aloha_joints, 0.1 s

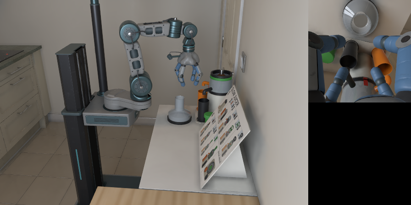R joints 24 -38 -17 115 1 82 -47, 453 -10 224, 0 0 -100, 51 86 0, 72, tips 0 -46 157, 45 0 157, 0 45 158, -45 0 157. Torso joints 578. Base. Camera 460 -1446 761, -12 90 -42, 99 12 -2
[0.415, -0.659, -0.294, 2.009, 0.026, 1.423, -0.812, 0.45, 0.000, -0.046, 0.157, 0.045, 0.000, 0.157, 0.000, 0.045, 0.158, -0.045, 0.000, 0.157, 0.578, 0.000, 0.000, 0.000]

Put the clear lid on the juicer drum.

[0.453, -0.700, -0.383, 2.190, -0.014, 1.336, -0.840, 0.46, 0.000, -0.046, 0.157, 0.045, 0.000, 0.157, 0.000, 0.045, 0.158, -0.045, 0.000, 0.157, 0.578, 0.000, 0.000, 0.000]
